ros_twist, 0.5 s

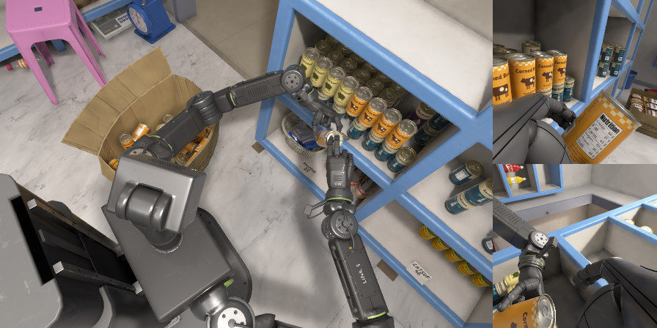R 522 -36 681, 73 50 -47, 12 59 80, 78, tips 12 -6 104, 20 84 105, 5 85 105, -8 34 56, -18 33 50. L 589 41 607, -35 -66 -67, -87 49 -3, 47, tips 12 -10 105, 19 -69 105, 5 -69 105, -8 -35 47, -18 -35 43. Base. Camera 68 -189 1364, 31 34 -89, 82 -57 7

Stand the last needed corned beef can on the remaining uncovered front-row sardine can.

right_twist: {linear: {x: 0.000, y: 0.001, z: 0.001}, angular: {x: 0.00, y: 0.00, z: 0.00}}
right_gripper: {position: 0.078}
right_thumb: {thumb_x: 0.000, thumb_y: 0.000, thumb_z: 0.000}
right_index: {index_x: 0.000, index_y: 0.000, index_z: 0.000}
right_middle: {middle_x: 0.000, middle_y: 0.000, middle_z: 0.000}
right_ring: {ring_x: 0.000, ring_y: 0.000, ring_z: 0.000}
right_little: {little_x: 0.000, little_y: 0.000, little_z: 0.000}
left_twist: {linear: {x: 0.002, y: -0.003, z: 0.002}, angular: {x: -0.01, y: 0.01, z: 0.00}}
left_gripper: {position: 0.032}
left_thumb: {thumb_x: 0.000, thumb_y: 0.000, thumb_z: 0.000}
left_index: {index_x: 0.000, index_y: 0.000, index_z: 0.000}
left_middle: {middle_x: 0.000, middle_y: 0.000, middle_z: 0.000}
left_ring: {ring_x: 0.000, ring_y: 0.000, ring_z: 0.000}
left_little: {little_x: 0.000, little_y: 0.000, little_z: 0.000}
cmd_vel: {linear: {x: 0.000, y: 0.000}, angular: {z: 0.000}}
